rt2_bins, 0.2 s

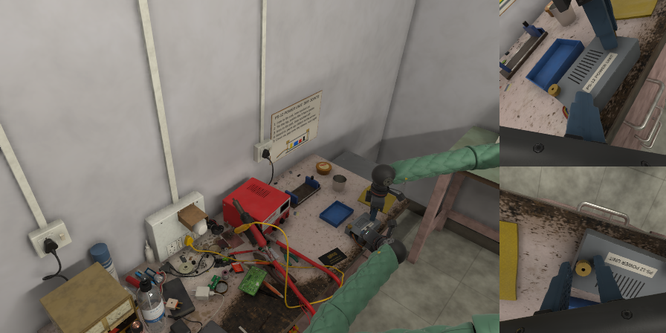R 752 -127 50, 0 0 -100, -64 77 0, 28. L 701 -21 49, 79 -37 -48, -61 -50 -62, 0. Base. Camera 133 910 1095, 67 -45 -59, -56 -83 0

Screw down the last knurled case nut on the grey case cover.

0 128 128 128 128 128 128 224 128 128 128 128 128 128 254 128 128 128
